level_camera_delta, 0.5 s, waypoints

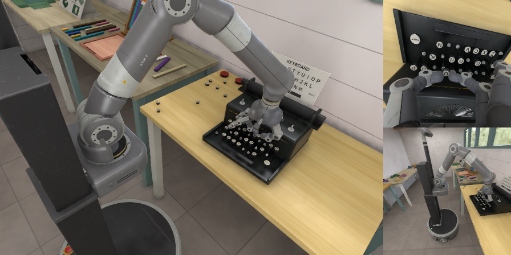R 296 679 722, 3 99 14, -81 -6 59, 9, tips 0 -20 158, 30 111 168, 0 13 160, -30 111 168. Base. Camera 784, 3 67 74, 100 -5 0

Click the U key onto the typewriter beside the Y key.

R508506501501496499491t500503498i500500500m500496498r500500500 B500500500
